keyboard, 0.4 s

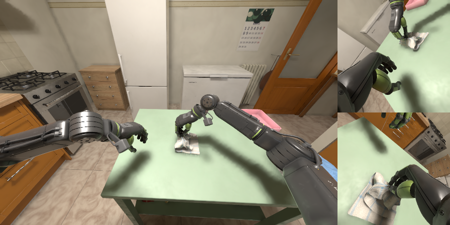R 72 438 411, 2 100 1, -99 1 12, 0, tips 18 46 123, 23 59 125, 5 49 126, -13 49 122, -28 51 109. L -123 378 298, 5 100 7, -55 9 -83, 36, tips 15 -21 124, 21 -72 125, 4 -73 125, -13 -73 121, -28 -75 109. Base. Camera 1309, 0 58 81, 100 0 0

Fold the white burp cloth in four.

R> r2
